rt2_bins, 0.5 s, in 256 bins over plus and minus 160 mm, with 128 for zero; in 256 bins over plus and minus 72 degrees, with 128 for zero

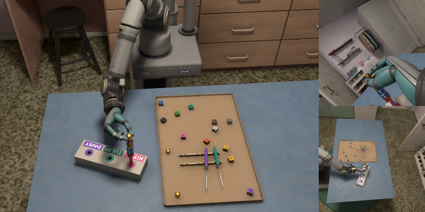R 653 -120 1017, 74 67 -4, 68 -74 1, 3, tips 12 29 104, 13 52 105, 5 37 59. Base. Camera 1356 -87 1852, -70 6 -71, 8 100 0

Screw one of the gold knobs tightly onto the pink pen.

0 128 131 129 128 128 53 255 128 128 128 128 128 128 128 128 126 128 128 128
